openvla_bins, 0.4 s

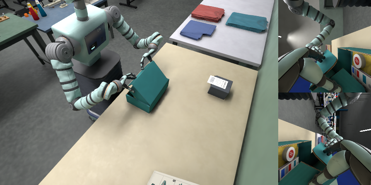R -33 -50 840, 76 26 59, 5 -94 34, 76, tips 11 -8 104, 17 80 107, 3 82 105. L 60 -165 926, 19 98 7, 85 -20 48, 77, tips 15 4 105, 18 -85 106, 4 -85 106. Base. Camera 1579, -4 -61 -79

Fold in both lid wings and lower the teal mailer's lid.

110 144 140 110 118 113 227 128 129 128 128 127 128 128 128 128 126 128 155 134 151 132 228 127 129 128 128 128 128 128 128 128 128 128 128
